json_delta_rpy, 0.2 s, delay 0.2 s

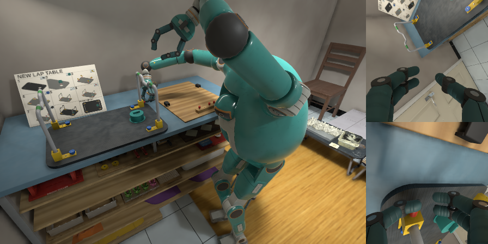R 480 -442 889, 7 53 -85, -59 70 39, 17, tips 0 -17 129, 12 16 130, -12 17 131. L 415 -3 1304, 76 -1 -65, -61 34 -71, 27, tips 0 23 145, 12 -21 147, -12 -21 147. Base. Camera 476 727 1466, -16 -83 -54, -98 20 -1

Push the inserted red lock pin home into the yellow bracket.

{"right": {"position": {"x": 0.0, "y": -10.0, "z": -0.6}, "grip": 0.15, "thumb": {"thumb_x": 0.0, "thumb_y": -1.2, "thumb_z": 0.3}}}
